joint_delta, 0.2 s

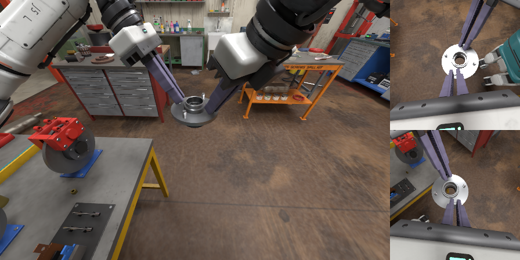R joints 115 36 -77 116 -82 85 48, 426 -44 1191, 40 30 -87, 59 -81 0, 9. L joints 95 28 -60 83 -71 98 -31, 476 45 1190, -4 -50 -86, -100 7 1, 9. Torso joints 392. Base. Head 0 43. Camera 155 0 1366, 73 0 -68, 0 -100 0

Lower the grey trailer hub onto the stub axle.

R503500502501502503503491 L502502501502501501502491 B442500500 E500500
